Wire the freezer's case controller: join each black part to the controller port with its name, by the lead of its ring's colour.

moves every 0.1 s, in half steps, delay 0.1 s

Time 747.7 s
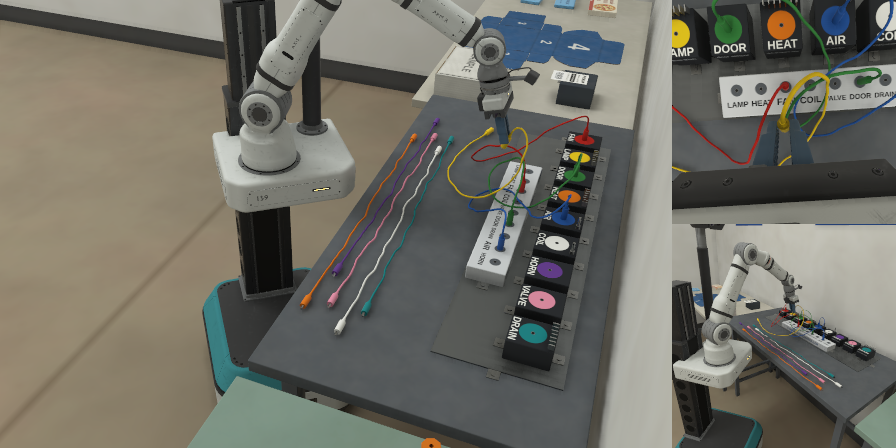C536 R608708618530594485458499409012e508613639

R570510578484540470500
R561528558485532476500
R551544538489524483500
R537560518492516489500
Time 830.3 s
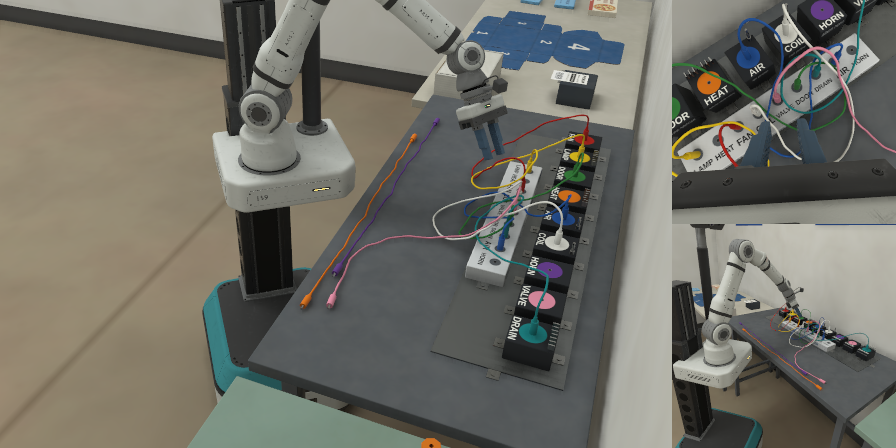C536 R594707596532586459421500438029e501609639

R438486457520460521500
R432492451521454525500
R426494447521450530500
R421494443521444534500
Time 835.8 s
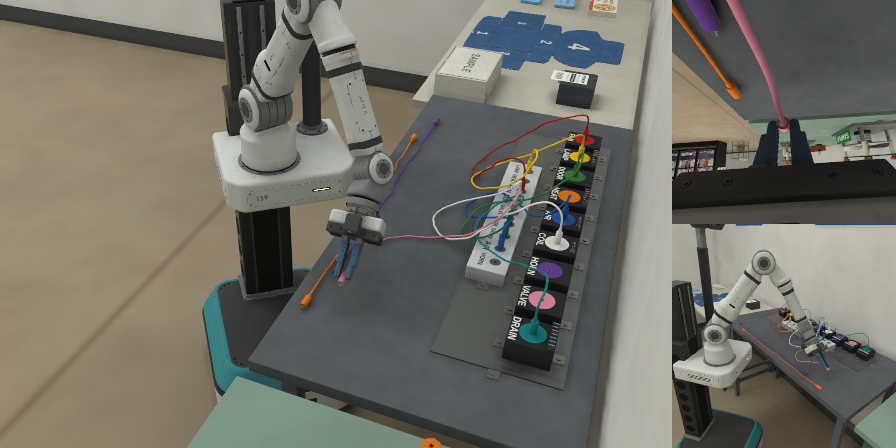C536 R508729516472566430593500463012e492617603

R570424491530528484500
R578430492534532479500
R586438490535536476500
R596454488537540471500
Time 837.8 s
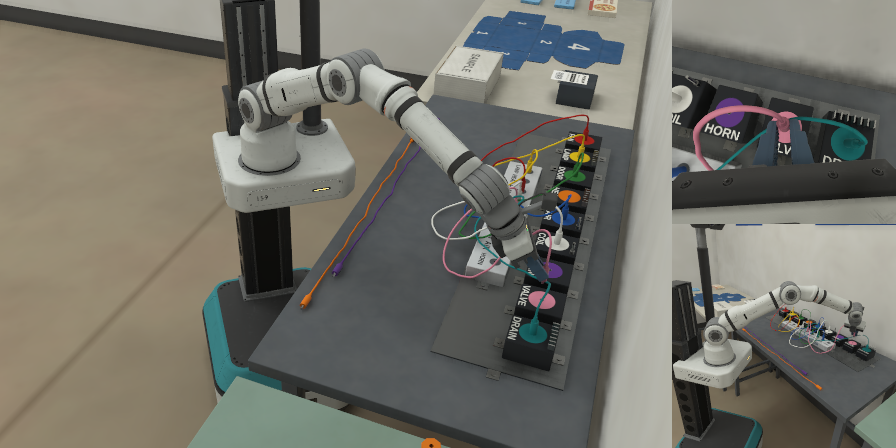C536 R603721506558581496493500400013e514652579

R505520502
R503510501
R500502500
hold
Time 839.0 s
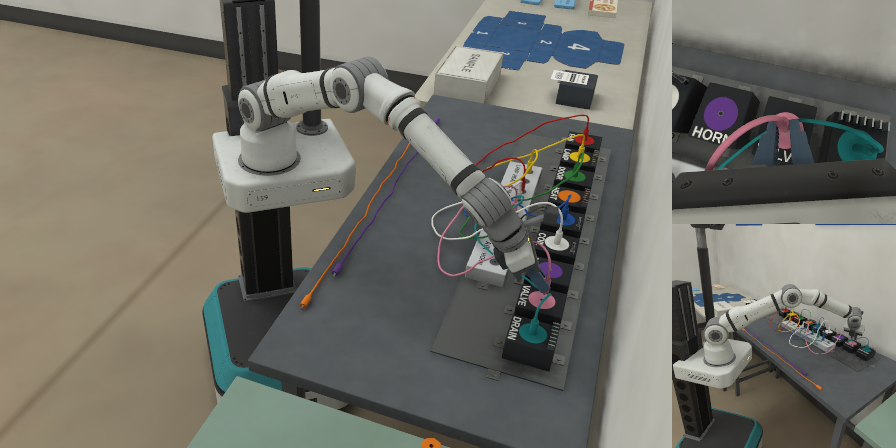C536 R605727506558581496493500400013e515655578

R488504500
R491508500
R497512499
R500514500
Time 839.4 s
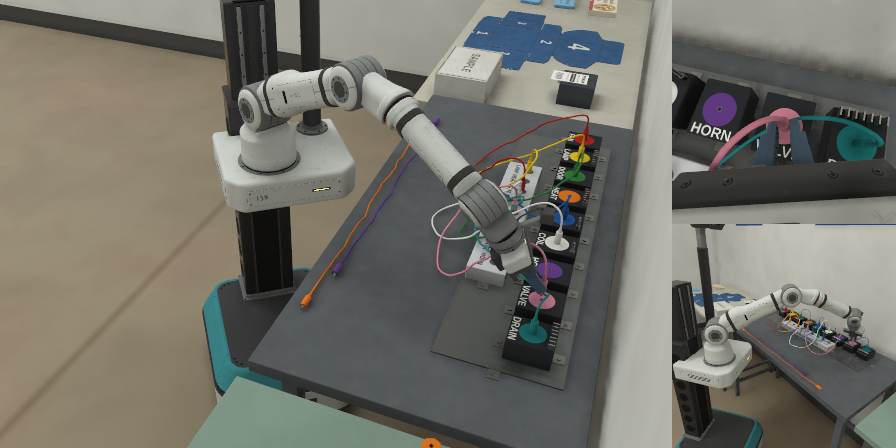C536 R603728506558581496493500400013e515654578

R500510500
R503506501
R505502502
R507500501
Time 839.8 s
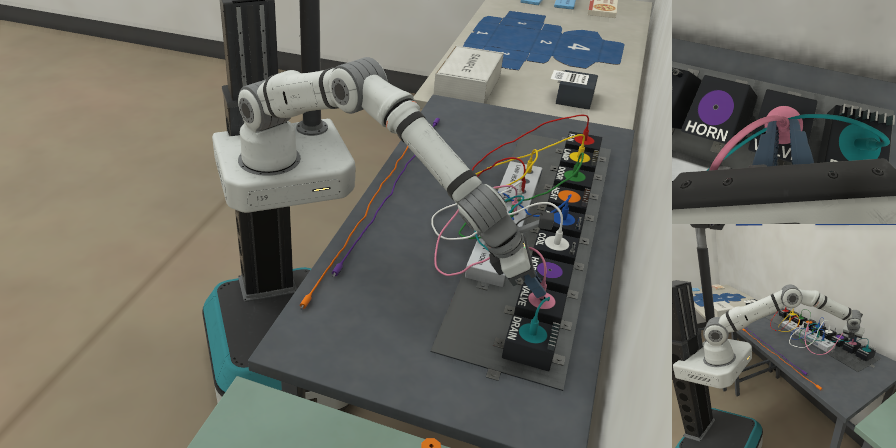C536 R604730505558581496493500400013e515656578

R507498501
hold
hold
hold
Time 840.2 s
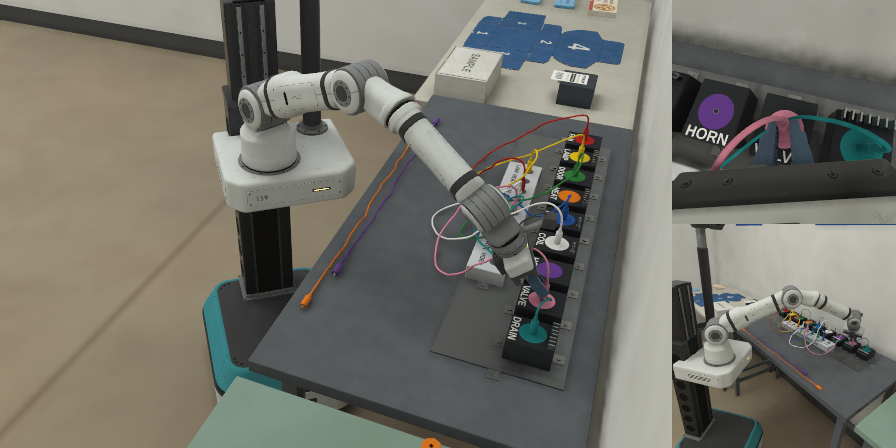C536 R605730505558581496493500400013e516656578

R499502503
R499506503
R501512502
R500518500
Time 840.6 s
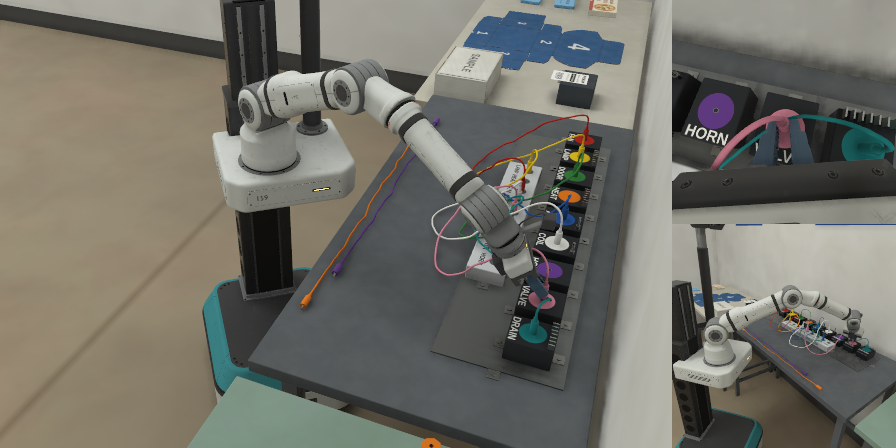C536 R605731506558581495493500400012e516656578

R500524500
R501528502
R501530502
R501528502
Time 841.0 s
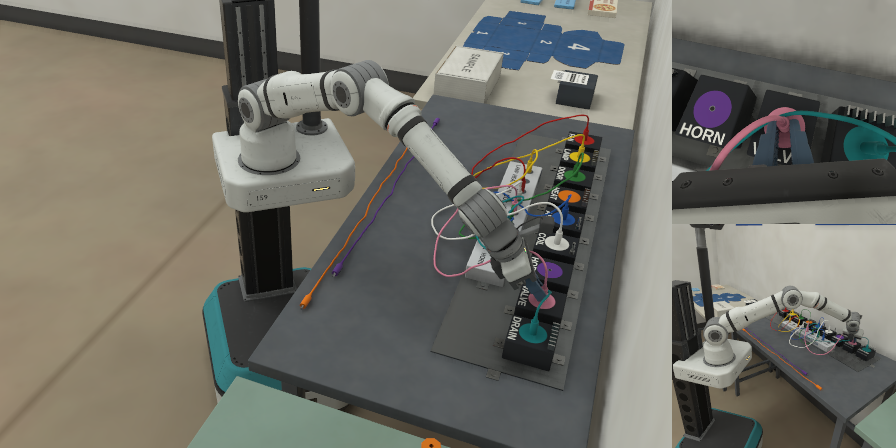C536 R605733506559581495493499400013e516657578

R501528502
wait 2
R501520502
R501512502
R501504502
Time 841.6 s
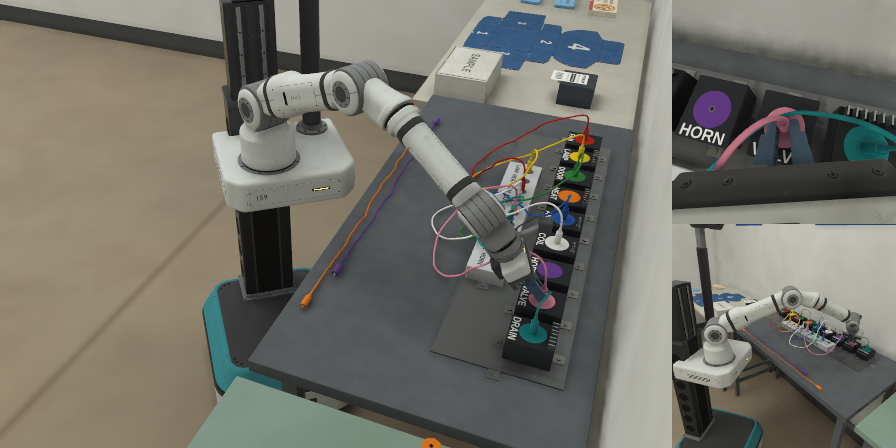C536 R605733506559580495492499400012e516657578

R501498502
R501496502
hold
hold
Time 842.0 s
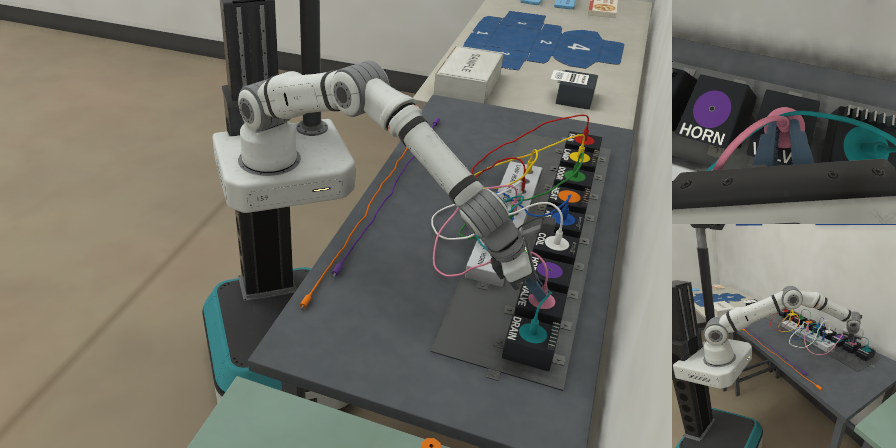C536 R605733506558581495493500400012e516657578

R501496502500500500517
hold
hold
hold
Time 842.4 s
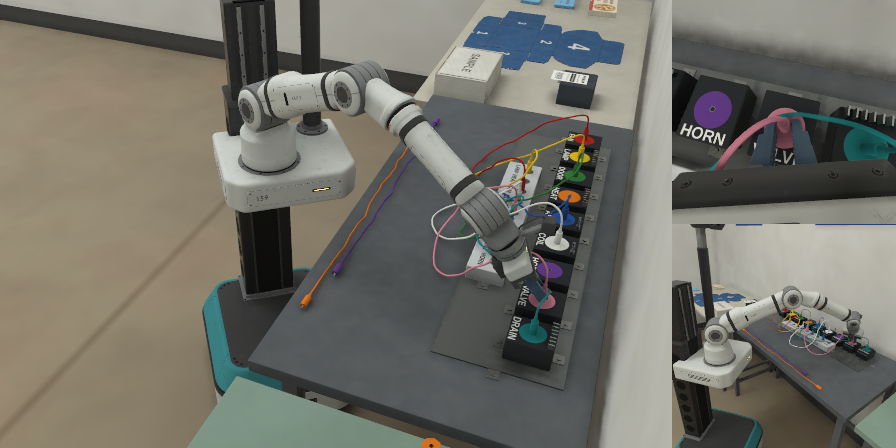C536 R605732506558582495493500400021e516657578

hold
hold
R496496502
R491490500
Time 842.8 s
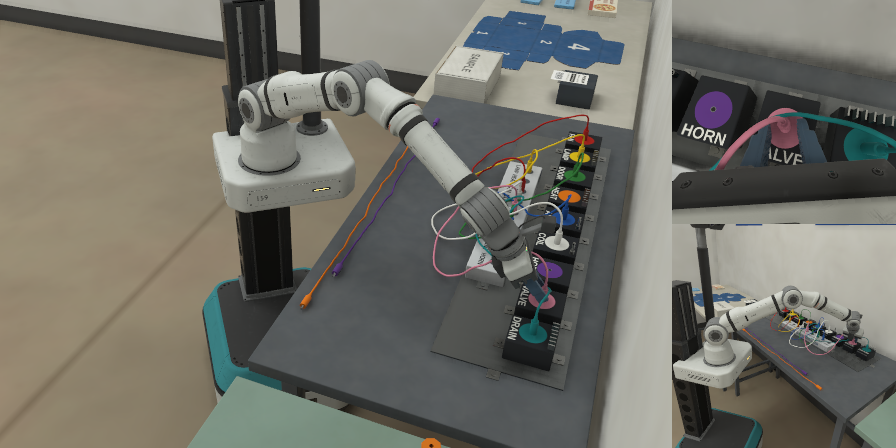C536 R605732506558582495493500400029e516657578

R484476500
R474460503
R462440505
R448424505
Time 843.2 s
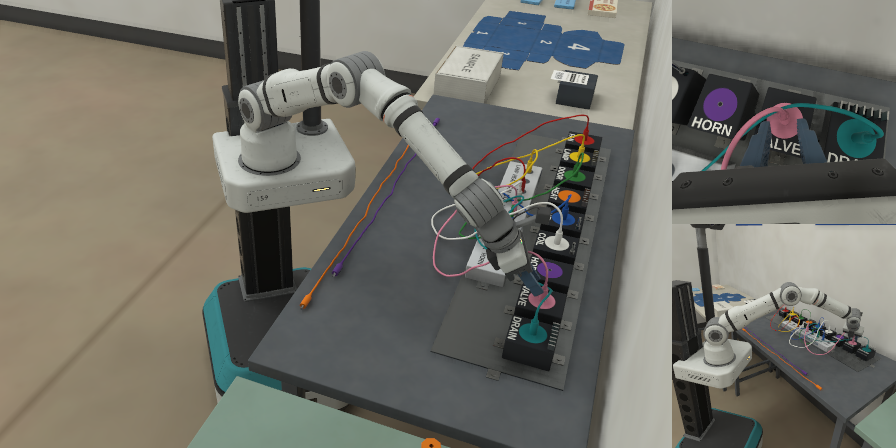C536 R601726506558581495493500400029e514652579

R433418511500500504500
R420422521501500511500
R408436532502500517500
R399452544503500521500
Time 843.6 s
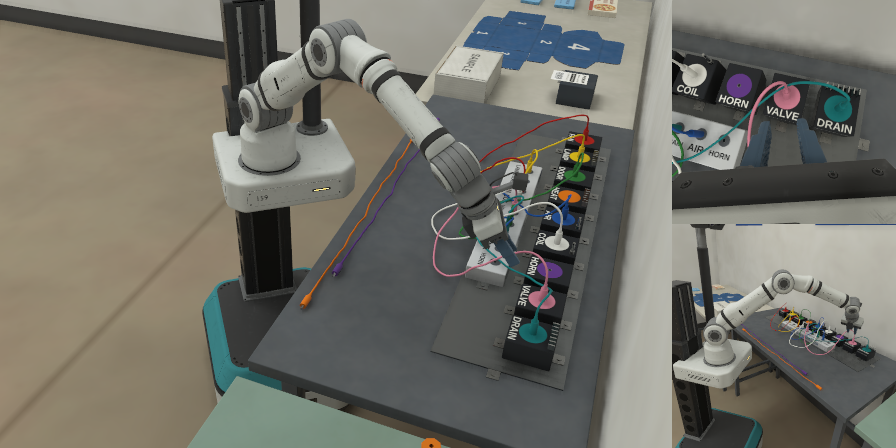C536 R586709509554584495492500400029e505638585

R402470558503504526500
R414482576503512530500
R437492594506520531500
R461496608508526532500
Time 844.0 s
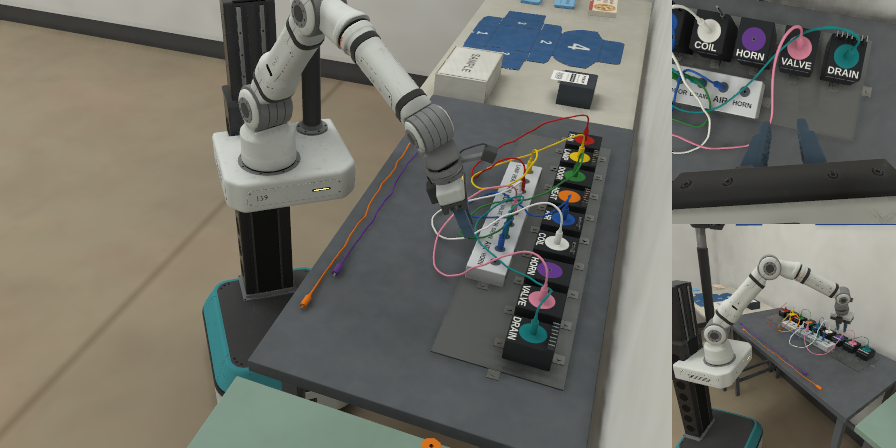C536 R566704523537593494486500401029e495622597

R482498621508532532500
R498498631509536529500
R507498638511538528500
R509500638513540527500
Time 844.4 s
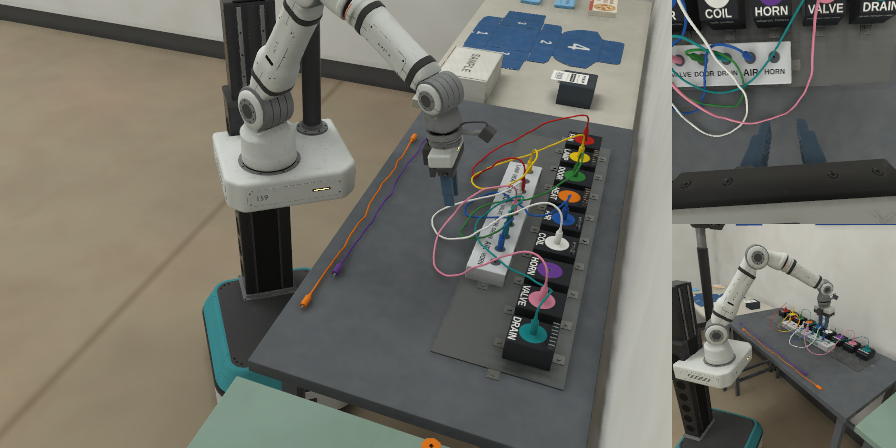C536 R563703549515599494463500407029e493613613

R509500638514542526500
R509498641518542524500
R510498640520542523500
R511500642521542522500
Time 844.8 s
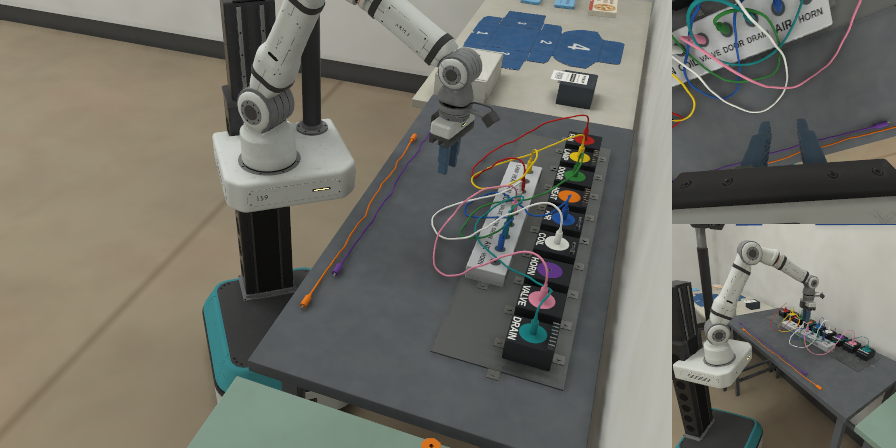C536 R564703579496600503436500423029e495610624

R512500644522542520500
R511498645526544518500
R512498646527544517500
R513498645528544514500
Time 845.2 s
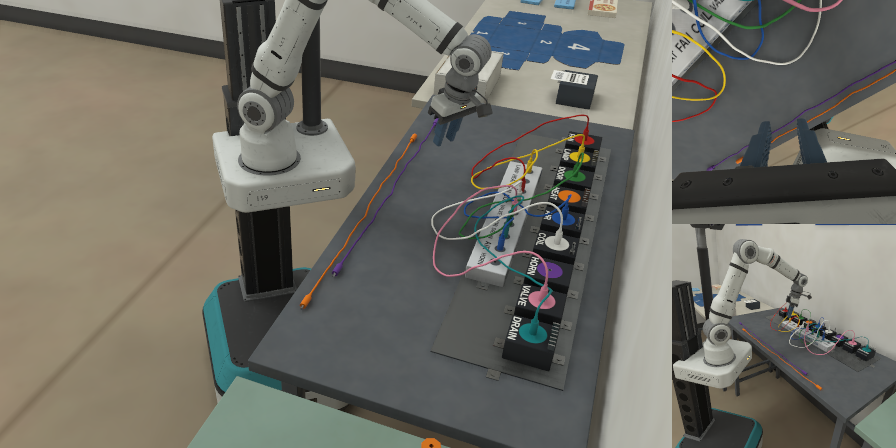C536 R566702609486597522415500447029e497609631

R513500645530542513500
R514502643531542511500
R513512641532544508500
R514520638530544504500
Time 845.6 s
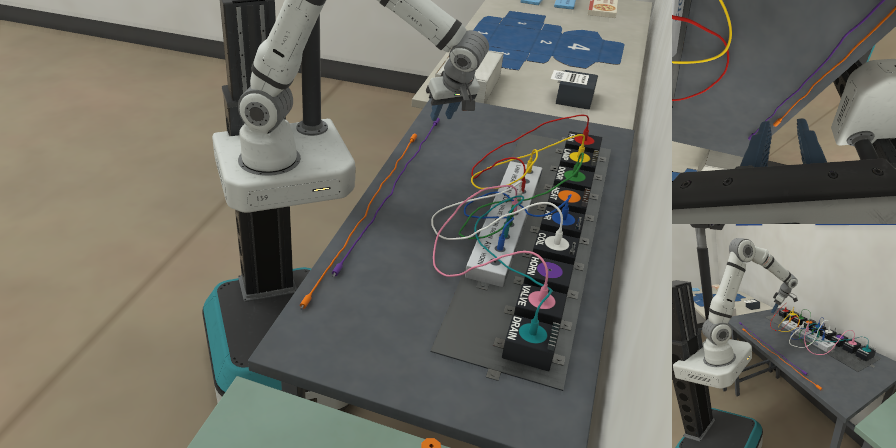C536 R569703639488589545403500475029e498608636

R513530636529542503500
R513542632530540500500
R513550628529540498500
R512554626528540496500
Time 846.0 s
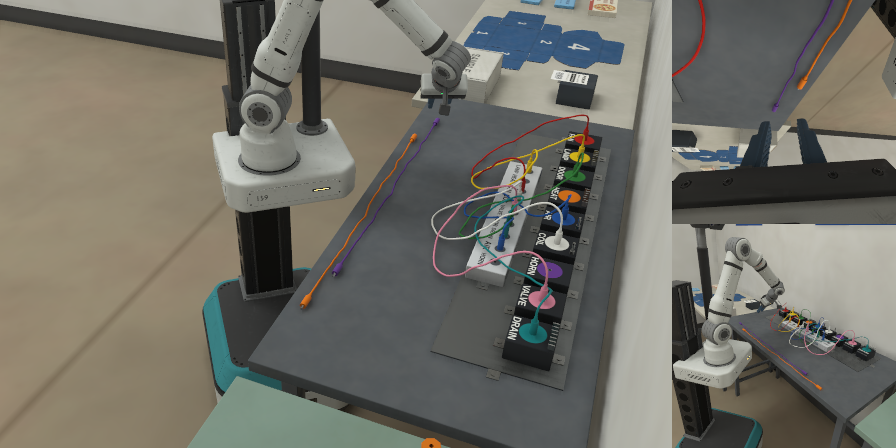C536 R571710668503577564400500505029e497608642

R512556621527538495500
R511558612524536494500
R509562595519532494500
R507566576516526496500
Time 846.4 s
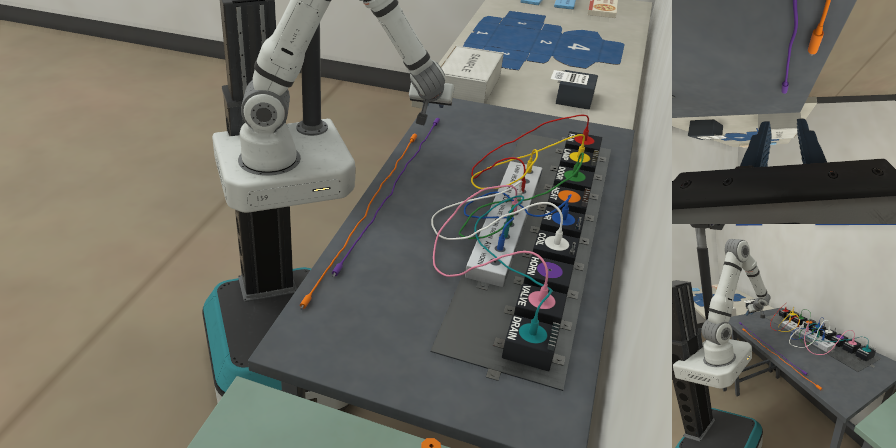C536 R573722693524564573405500531029e503610648

R505566552511518496500
R504560532507510496500
R501548515504506498500
R501534506
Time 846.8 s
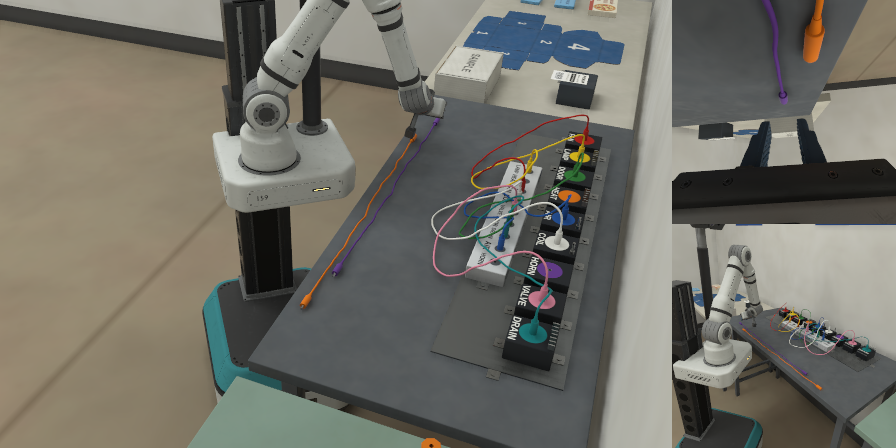C536 R574735703534558574409500541029e514616654

R500520500
R500508500
hold
hold
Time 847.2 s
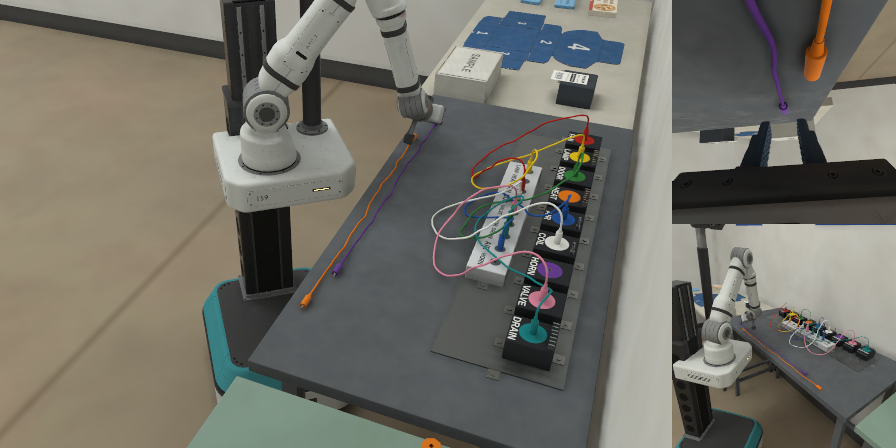C536 R574738703535557574409500542029e519619655

R504502507500500500492
R509506516
R515512531500498500500
R518518541500496500500
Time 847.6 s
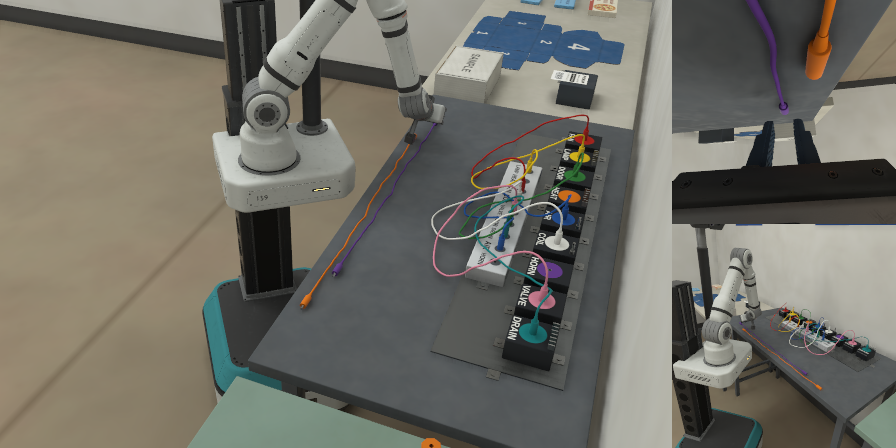C536 R576739705534557574409500542021e520620656

R518522541
R516522534500498500500
R511522524
R506522515
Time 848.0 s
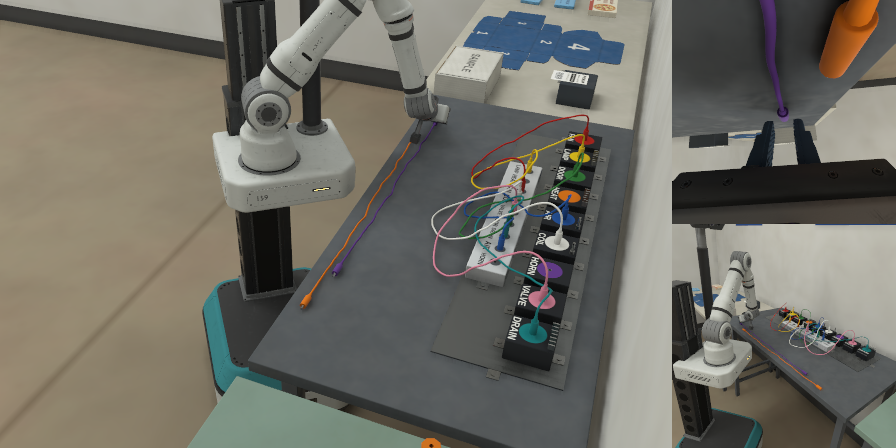C536 R579744714533557575408500540021e524625662

R504514507
R502510504
hold
hold
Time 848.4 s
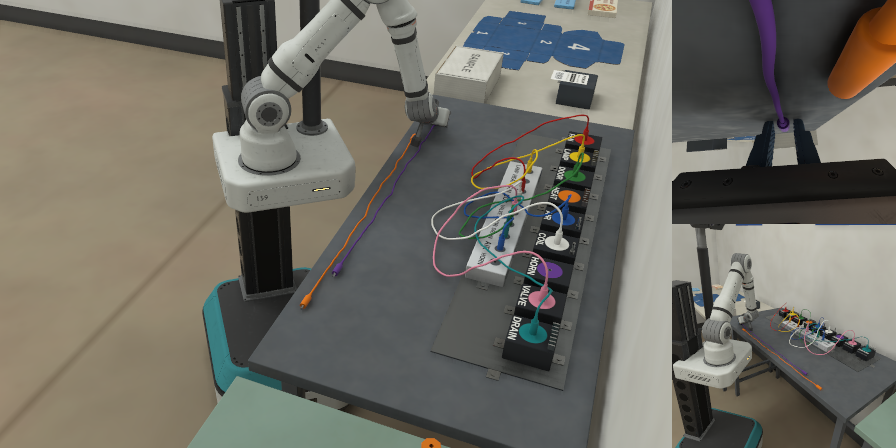C536 R580747715533557575408500540021e527627663

hold
R500498500500500500479
hold
R500500500
hold
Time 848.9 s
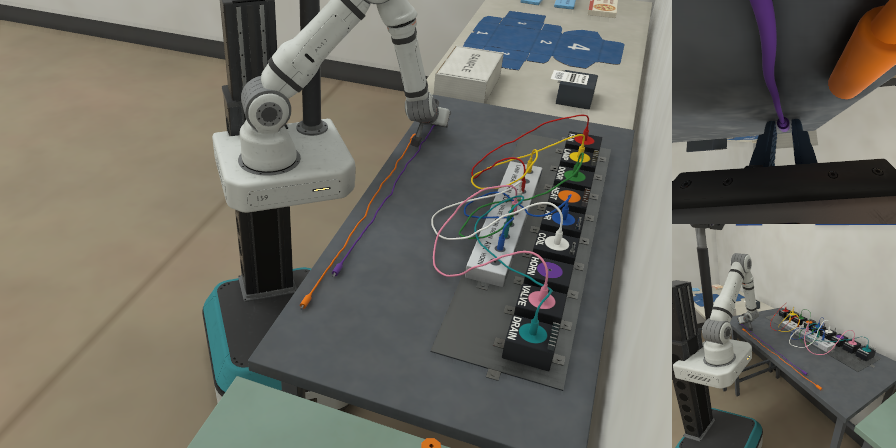C536 R580747715533557575408500540014e527627664

hold
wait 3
R500492500
R499480498
R499466489497496499500
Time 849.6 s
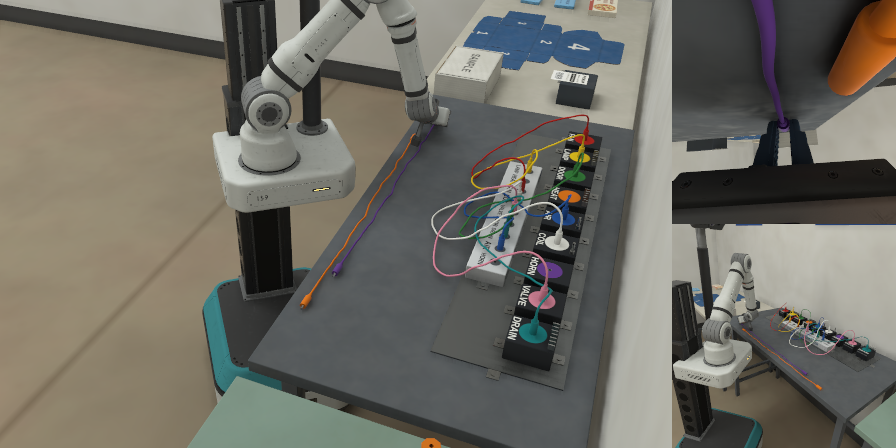C536 R580746715533557575408500540012e527627663

R499454478494492501500
R503442460489486504500
R502434442485482506500
R502432419481474506500
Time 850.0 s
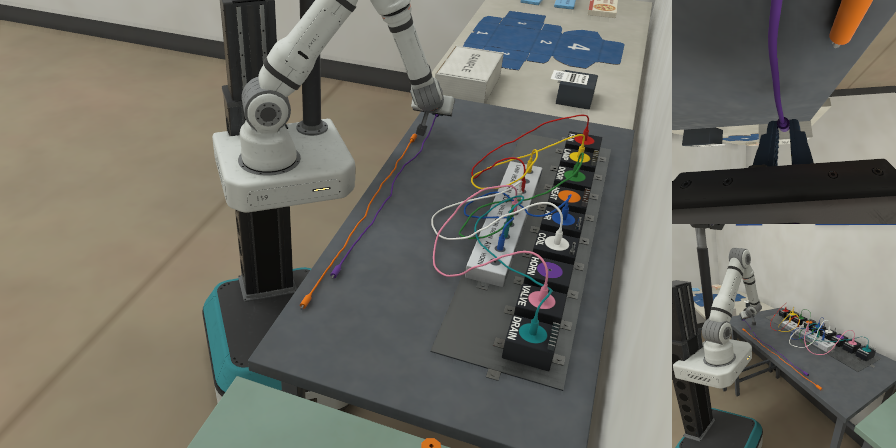C536 R580735709526562574406501533012e520620659

R500434404476468506500
R501436390472464506500
R499436382469462506500
R498440376467460502500
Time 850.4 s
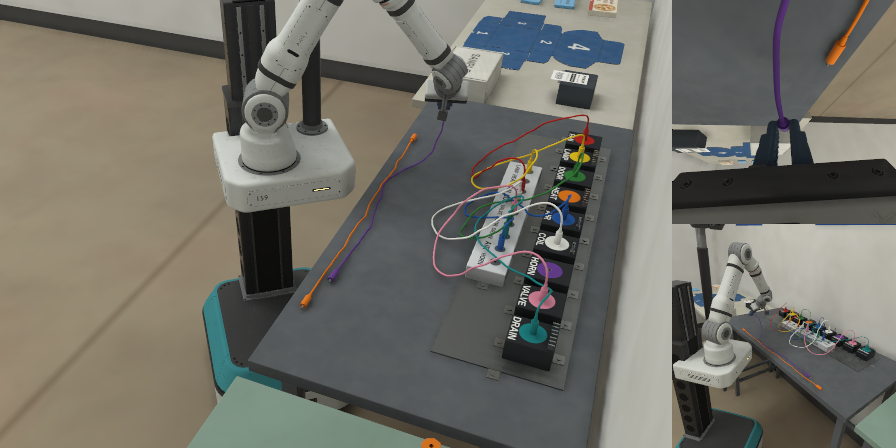C536 R580721687507576565401501510012e510613650

R499444373466460500500
R500456370464458497500
R501468365465456494500
R500482359464454492500
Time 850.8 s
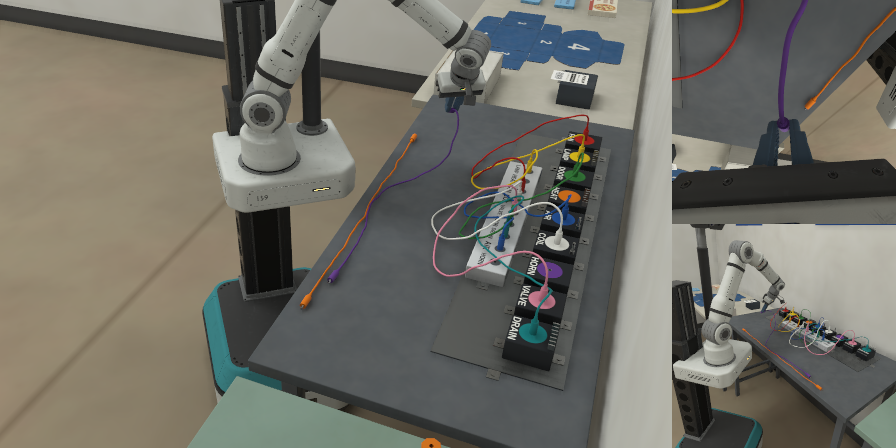C536 R580710660493590543402501481012e505611644

R498492355464452488500
R498500355465452485500
R500502354465452482500
R502504353466452480500
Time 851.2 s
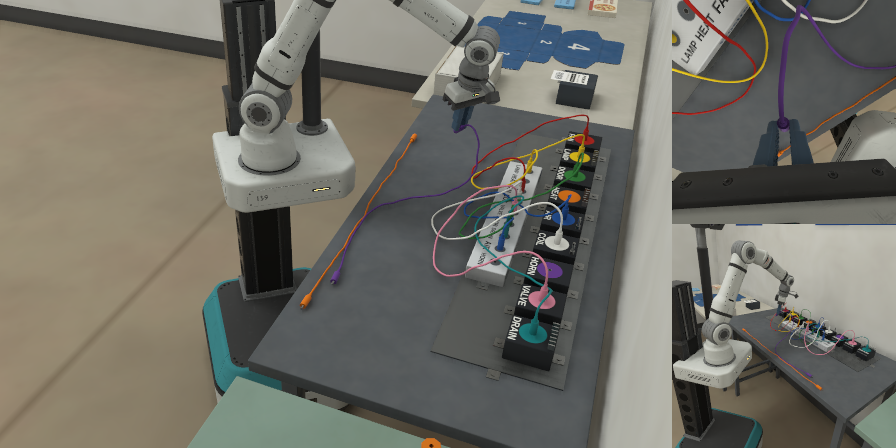C536 R580709629492598516414501449012e504611639

R501504356469454476500
R501502356472454474500
R502500358474454473500
R503500359477454471500
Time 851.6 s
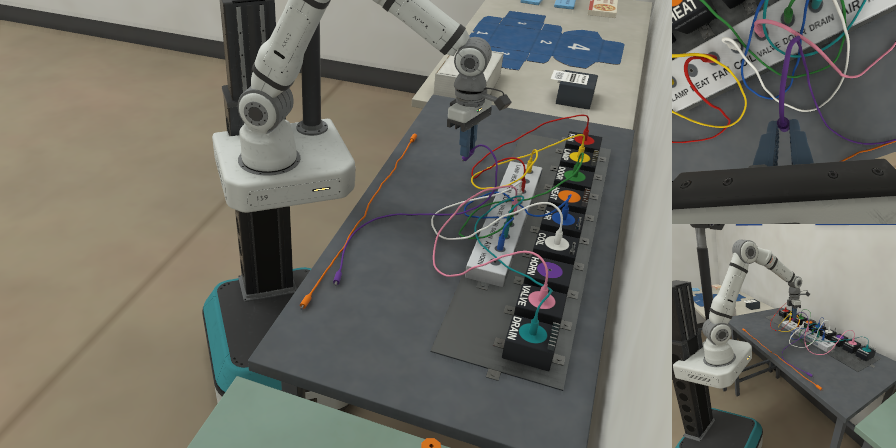C536 R580709597508599494435501424012e500610633

R504500361480456468500
R505498363482456467500
R504500366485458467500
R504504375488460470500
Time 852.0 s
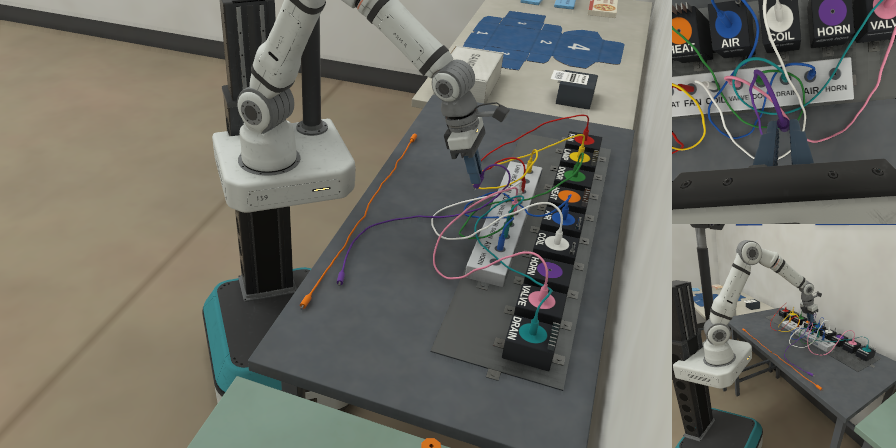C536 R581708568534593488463501407012e496610625

R506510383491464471500
R511526403493472474500
R514544426494478481500
R520562453498484488500
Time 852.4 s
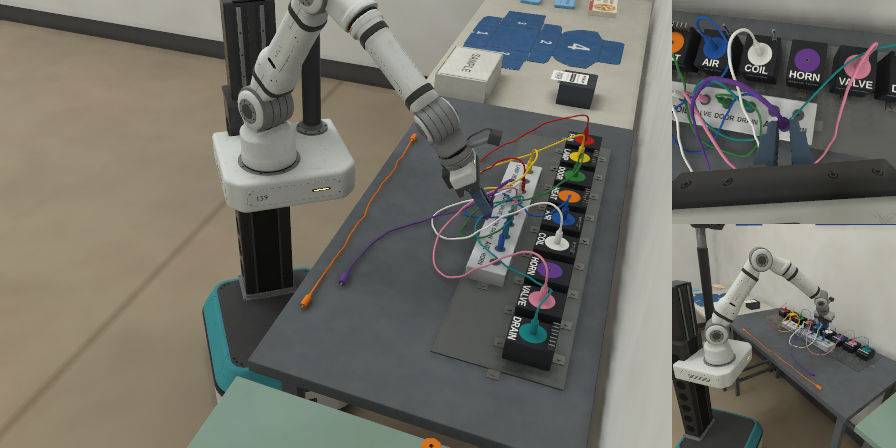C536 R583712545554584493487500401012e497616610

R521568472498492492500
R520564487498496496500
R517552498
R512534500
